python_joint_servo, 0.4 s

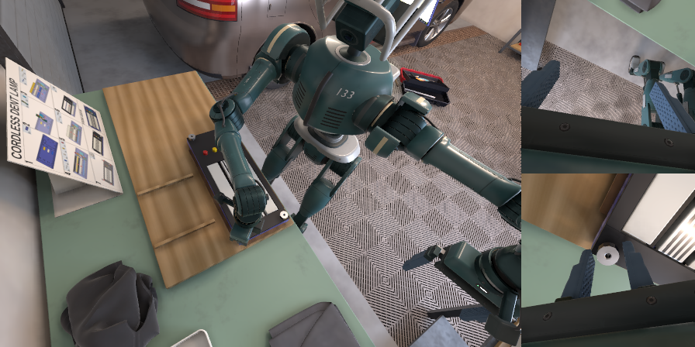R joints 74 -9 -74 58 -114 97 126, 494 99 883, 0 0 -100, -89 -45 0, 35. L joints 138 84 -111 99 99 -116 16, 352 479 1101, 0 0 -100, 0 -100 0, 110. Torso joints 366. Base. Camera 694 254 1564, -47 -33 -82, -71 69 12
right.servo_j([1.292, -0.162, -1.285, 1.007, -1.984, 1.687, 2.205])
right.gripper.move(0.035)
left.servo_j([2.415, 1.469, -1.934, 1.730, 1.735, -2.025, 0.284])
left.gripper.move(0.110)
torso.move(0.366)
base.move(0.000, 0.000, 0.000)

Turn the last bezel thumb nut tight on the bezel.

right.servo_j([1.337, -0.160, -1.257, 1.032, -1.954, 1.739, 2.224])
